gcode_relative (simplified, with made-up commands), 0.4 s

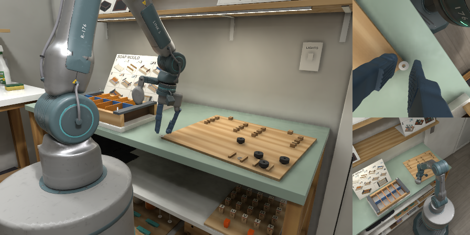R 349 -115 39, -6 16 -99, -32 93 17, 23. Base. Camera -437 -474 359, 89 34 -30, 35 -94 1

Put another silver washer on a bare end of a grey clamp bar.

G91 G1 X-2.4 Y1.2 Z-0.7 A1.6 B0.5 C45.0 S23.0
